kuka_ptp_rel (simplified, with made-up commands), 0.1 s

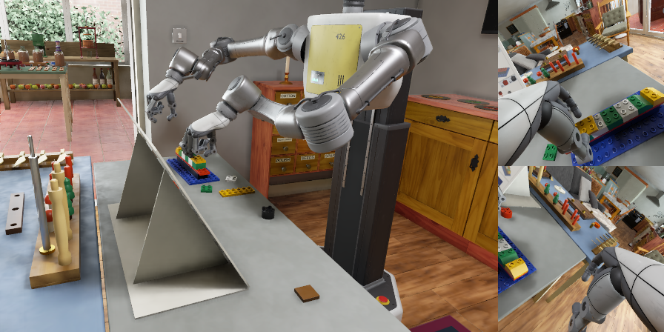R joints 23 82 -39 131 46 -56 52, 548 -380 114, 0 0 -100, 98 20 0, 27, tips 15 21 122, 17 80 124, 7 47 80, -11 43 71. L joints 61 25 -82 118 21 -87 105, 538 -101 66, 2 -18 -98, -100 6 -3, 19, tips 16 -26 123, 17 -74 124, 6 -48 76, -11 -43 69. Torso joints 669. Base. Camera 985 863 414, -52 -79 -33, -85 53 5

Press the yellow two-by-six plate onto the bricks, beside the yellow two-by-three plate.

R: GRIP(27.2)
L: PTP_REL {A1 0.15, A2 0.06, A3 0.30, A4 0.30, A5 0.28, A6 -0.32, A7 -0.10}
L: GRIP(16.3)
L: SET_thumb({thumb_x -0.3, thumb_y -1.1, thumb_z -0.3})
